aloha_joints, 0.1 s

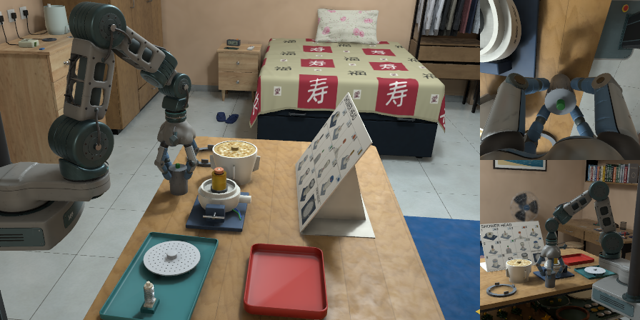R joints 4 -53 10 126 0 44 -87, 425 220 71, 0 0 -100, -72 70 0, 59, tips 0 -39 157, 39 0 157, 0 39 157, -38 0 158. Torso joints 590. Base. Camera 554 -1037 675, 4 91 -41, 100 -4 1
[0.067, -0.925, 0.170, 2.205, -0.002, 0.764, -1.512, 0.37, 0.000, -0.039, 0.157, 0.039, 0.000, 0.157, 0.000, 0.039, 0.157, -0.038, 0.000, 0.158, 0.590, 0.000, 0.000, 0.000]

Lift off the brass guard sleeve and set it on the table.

[0.064, -0.921, 0.120, 2.182, -0.002, 0.838, -1.503, 0.41, 0.000, -0.042, 0.158, 0.042, 0.000, 0.157, 0.000, 0.042, 0.157, -0.042, 0.000, 0.158, 0.591, 0.000, 0.000, 0.000]
